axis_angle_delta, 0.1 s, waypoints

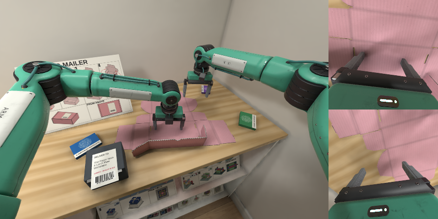R 747 -120 89, -2 4 -100, -8 100 4, 110. L 573 15 16, 11 1 -99, 6 -100 0, 110. Base. Camera 139 6 488, 76 5 -64, 7 -100 0

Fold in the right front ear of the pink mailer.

right position: 2.1 0.6 0.5; rotation: -0.78 -0.60 -0.20 0.9
left position: -0.5 0.1 -1.5; rotation: 0.06 -1.00 0.00 9.9; gripper: 11.0
base: 0.0 0.0 0.0
